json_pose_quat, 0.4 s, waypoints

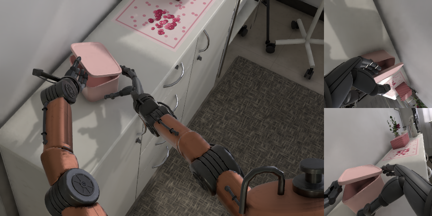R 765 119 67, 54 80 -25, 83 -56 -1, 81, tips 13 -22 98, 19 98 99, 3 100 99, -11 101 96. L 788 219 137, 88 -48 3, -4 0 100, 42, tips 13 -12 104, 17 -67 105, 3 -66 105, -10 -70 102. Camera -241 346 1365, 55 -22 -81, -26 -96 8
{"right": {"position": [0.765, 0.119, 0.067], "rotation": [0.290, -0.699, -0.367, -0.541], "gripper": 0.081, "thumb": [0.013, -0.022, 0.098], "index": [0.019, 0.098, 0.099], "middle": [0.003, 0.100, 0.099], "ring": [-0.011, 0.101, 0.096]}, "left": {"position": [0.788, 0.219, 0.137], "rotation": [0.614, 0.602, 0.346, 0.374], "gripper": 0.042, "thumb": [0.013, -0.012, 0.104], "index": [0.017, -0.067, 0.105], "middle": [0.003, -0.066, 0.105], "ring": [-0.010, -0.070, 0.102]}}

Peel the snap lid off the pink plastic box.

{"right": {"position": [0.764, 0.125, 0.070], "rotation": [0.291, -0.693, -0.376, -0.542], "thumb": [0.013, -0.021, 0.097], "index": [0.021, 0.086, 0.103], "middle": [0.003, 0.101, 0.099]}, "left": {"position": [0.792, 0.210, 0.132], "rotation": [0.641, 0.577, 0.384, 0.331], "gripper": 0.048, "thumb": [0.013, -0.013, 0.105], "middle": [0.001, -0.077, 0.106], "ring": [-0.010, -0.066, 0.101]}}
